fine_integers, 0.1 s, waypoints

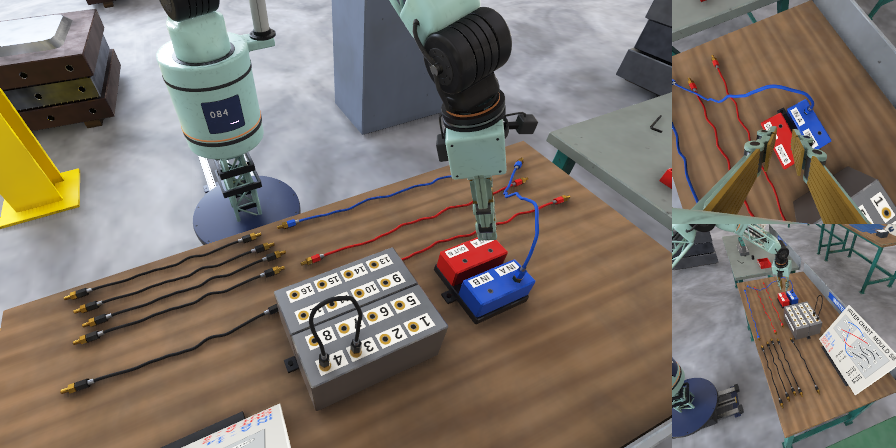R 998 342 162, 17 26 -95, 80 -60 -2, 30. Base. Camera 1355 -116 721, -63 26 -73, 41 91 -3
99809,34194,16229,-26464,-13195,-4055,2963,0,0,0

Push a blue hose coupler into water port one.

97203,35668,16580,-28267,-11546,-2310,2962,29,-1,1
